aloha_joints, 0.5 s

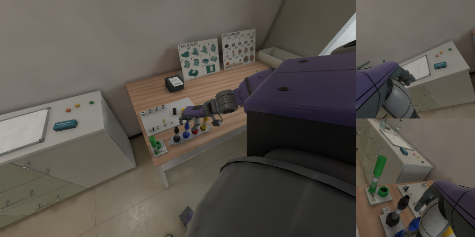R joints 82 102 -108 128 35 -13 44, 313 -328 113, 8 12 -99, 94 31 11, 28, tips 15 17 124, 15 76 125, 6 44 71, -10 40 66. L joints 95 60 -38 117 73 -106 44, 446 266 444, 0 0 -100, -100 0 0, 96, tips 15 12 123, 21 -106 124, 4 -106 125, -13 -107 122. Torso joints 497. Base. Head -45 50. Camera 101 -53 578, 46 -45 -77, -71 -71 0
[1.663, 1.049, -0.667, 2.044, 1.278, -1.849, 0.772, 1.00, 0.015, 0.012, 0.123, 0.021, -0.106, 0.124, 0.004, -0.106, 0.125, -0.013, -0.107, 0.122, 1.433, 1.778, -1.883, 2.237, 0.615, -0.225, 0.760, 0.29, 0.015, 0.017, 0.124, 0.015, 0.076, 0.125, 0.006, 0.044, 0.071, -0.010, 0.040, 0.066, 0.497, 0.000, 0.000, 0.000, -0.785, 0.873]

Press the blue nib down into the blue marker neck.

[1.671, 1.043, -0.669, 2.040, 1.276, -1.855, 0.773, 1.00, 0.015, 0.012, 0.123, 0.021, -0.106, 0.124, 0.004, -0.106, 0.125, -0.013, -0.107, 0.122, 1.455, 1.750, -1.938, 2.203, 0.570, -0.211, 0.803, 0.28, 0.015, 0.018, 0.124, 0.015, 0.076, 0.125, 0.005, 0.044, 0.082, -0.010, 0.040, 0.065, 0.497, 0.000, 0.000, 0.000, -0.785, 0.873]
